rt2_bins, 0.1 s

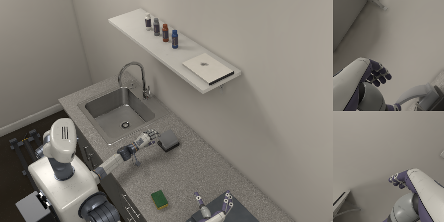R 405 -468 540, 65 75 11, 75 -66 -2, 96, tips 15 -12 123, 21 106 124, 4 106 125, -13 107 122, -28 104 102. L 683 223 99, 89 3 -45, -44 29 -85, 52, tips 15 -13 124, 21 -80 125, 4 -80 125, -13 -80 122, -27 -83 110. Base. Camera -139 -885 1572, 47 57 -67, 74 -67 -4

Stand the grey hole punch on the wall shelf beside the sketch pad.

0 128 128 128 128 128 128 0 128 128 128 128 128 128 128 128 128 128 128 128 128 128 128 128 130 123 128 128 128 117 128 128 128 128 128 128 128 128 128 128 128 128 128 128 128 128 128 128
